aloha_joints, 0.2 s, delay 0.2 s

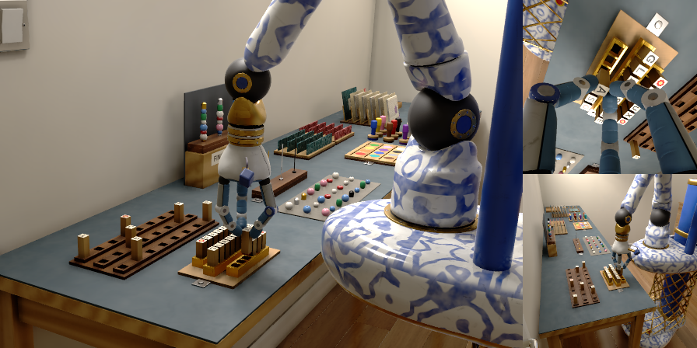R joints -48 17 -24 135 14 29 13, 346 142 77, 1 0 -100, 100 1 1, 10, tips 0 -24 147, 7 4 146, -7 4 145. Torso joints 519. Base. Camera -155 1070 482, 43 -86 -28, -89 -46 4
[-0.842, 0.300, -0.413, 2.355, 0.238, 0.511, 0.225, 0.07, 0.000, -0.024, 0.147, 0.007, 0.004, 0.146, -0.007, 0.004, 0.145, 0.519, 0.000, 0.000, 0.000]

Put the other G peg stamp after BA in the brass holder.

[-0.851, 0.310, -0.425, 2.355, 0.258, 0.504, 0.216, 0.00, 0.000, -0.022, 0.146, 0.005, 0.002, 0.145, -0.006, 0.004, 0.145, 0.519, 0.000, 0.000, 0.000]
